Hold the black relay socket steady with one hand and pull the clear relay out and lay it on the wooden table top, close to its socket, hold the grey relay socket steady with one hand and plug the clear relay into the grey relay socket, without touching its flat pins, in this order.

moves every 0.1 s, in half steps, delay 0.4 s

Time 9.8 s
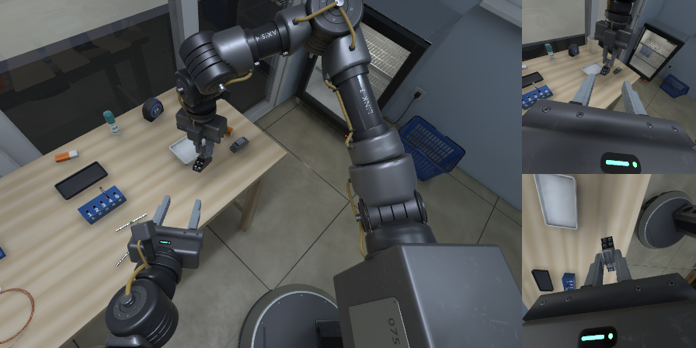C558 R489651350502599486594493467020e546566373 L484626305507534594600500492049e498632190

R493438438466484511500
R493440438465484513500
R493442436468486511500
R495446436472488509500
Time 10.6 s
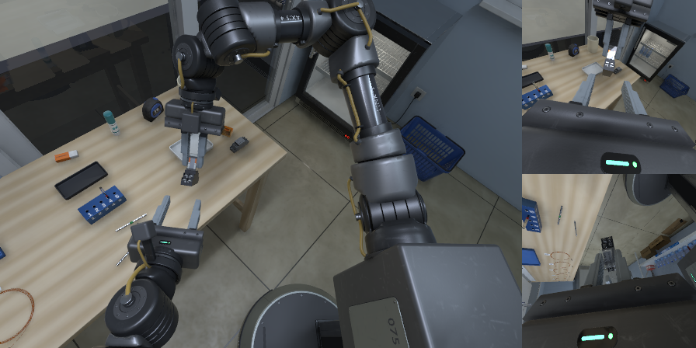C558 R486627325496582442600498491020e554570379 L484626305507534594600500492049e498632190

hold
hold
hold
R498498494
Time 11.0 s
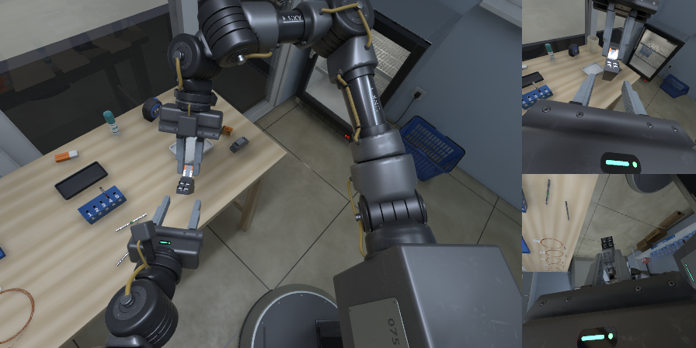C558 R485623319496579439600500493020e553570379 L484626305507534594600500492049e498632190

R499494488
R499490478
R497488468
R498486464
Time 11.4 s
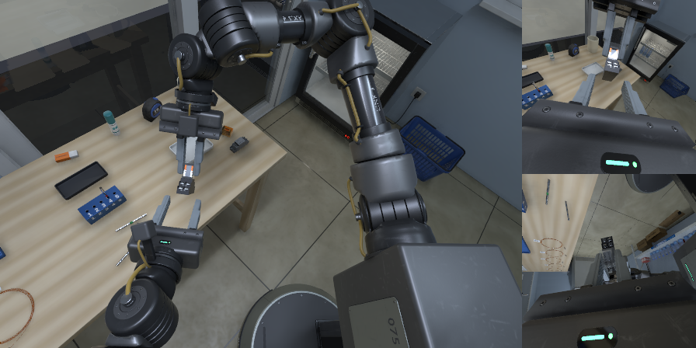C558 R485623319496579439600500493020e553570379 L484626305507534594600500492049e498632190

R498488464
R497490472
R499492482
R500496492
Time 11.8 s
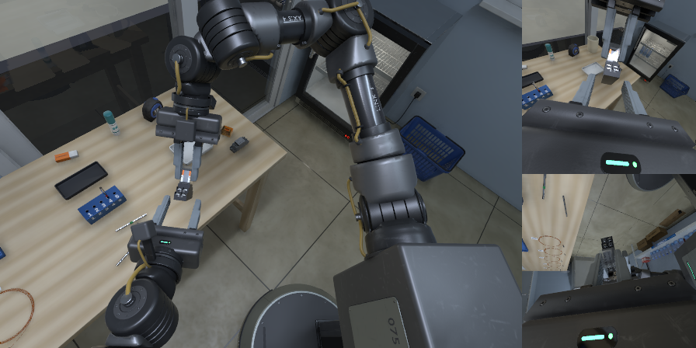C558 R485621313496579439600499493020e551569377 L484626305507534594600500492049e498632190

hold
hold
L500500500500500500460
L500500500500500500460
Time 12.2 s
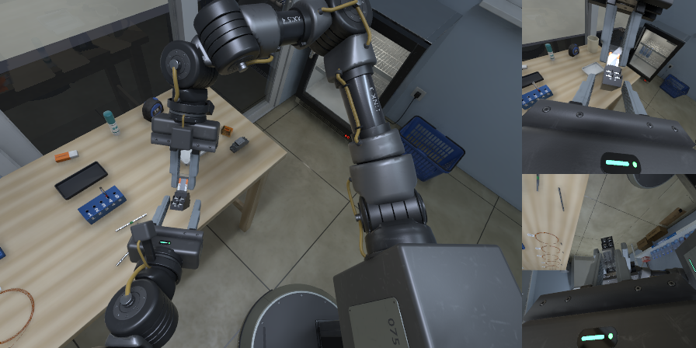C558 R484620309496579439600499493020e550568376 L484626305507534594600500492049e498632190

L502500500500500500460
hold
L500498500500500500467
hold
hold
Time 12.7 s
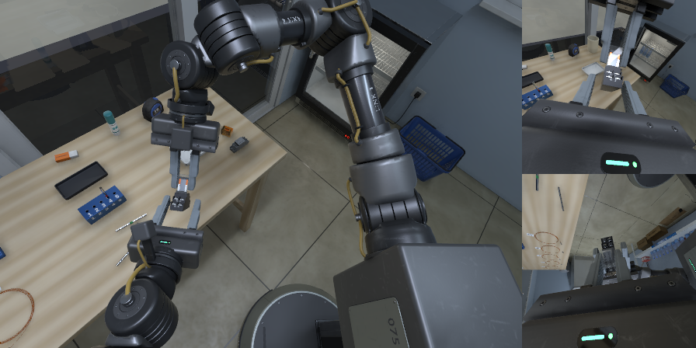C558 R484620309496579439600499493020e550568376 L484626305507534594600500492033e498632190

L502500498
hold
hold
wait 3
R500498500500500502514
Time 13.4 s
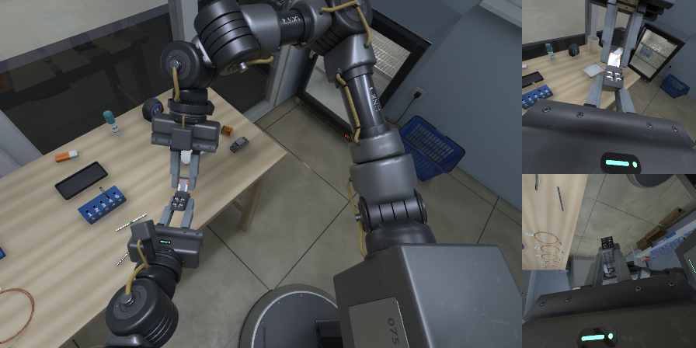C558 R484620309496579439600499493020e550568376 L484626305507534594600500493023e498632190

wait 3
R500500498502500498500
R500500500508500498500
R500500500516500499500
R500500500528500499500
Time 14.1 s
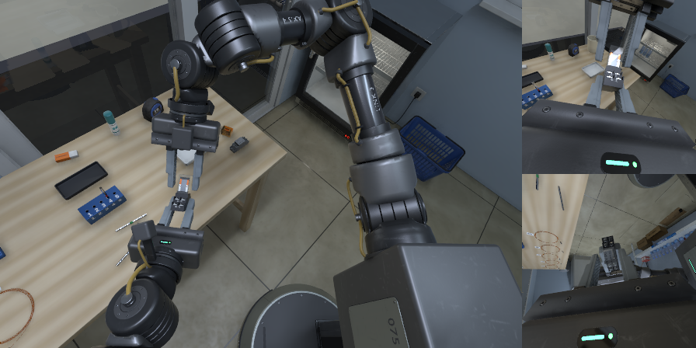C558 R484620309496579439600500493034e550568376 L484626305507534594600500492023e498632190

R502500500534500497500
R500500500536500498500
R500498502532500497500
R500498502524500499500e486468463
